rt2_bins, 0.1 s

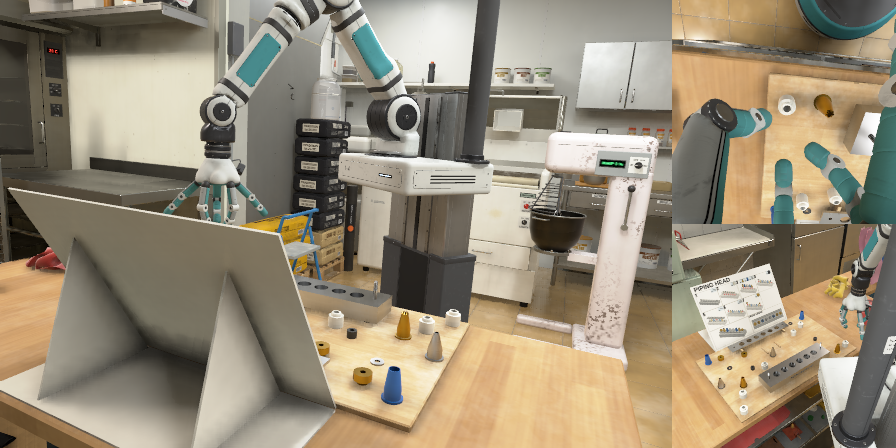R 538 -9 138, 0 0 -100, 23 97 0, 43, tips 0 -31 147, 113 -37 129, 17 23 146, -17 23 146, -113 -37 129. Base. Camera 830 1071 361, -48 -85 -19, -87 48 6

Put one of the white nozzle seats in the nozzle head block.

0 128 128 122 128 128 126 193 128 126 130 130 127 127 131 133 130 125 133 130 126 127 127 128 128 128
